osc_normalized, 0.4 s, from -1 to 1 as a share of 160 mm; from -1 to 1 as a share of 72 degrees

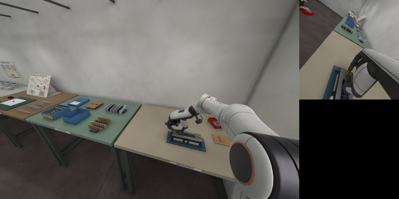R 577 77 63, 0 3 -100, 37 93 3, 7, tips 24 45 154, 25 85 156, 9 62 91, -14 58 81, -31 59 73. Base. Camera 32 170 576, 88 14 -45, 15 -99 0

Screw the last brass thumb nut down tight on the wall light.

[0.000, -0.012, -0.001, 0.005, -0.004, -0.408, 1.00, 0.000, 0.000, 0.000, 0.000, 0.000, 0.000, 0.000, 0.007, -0.005, 0.002, 0.016, -0.009, -0.003, 0.006, -0.004, 0.000, 0.000, 0.000]
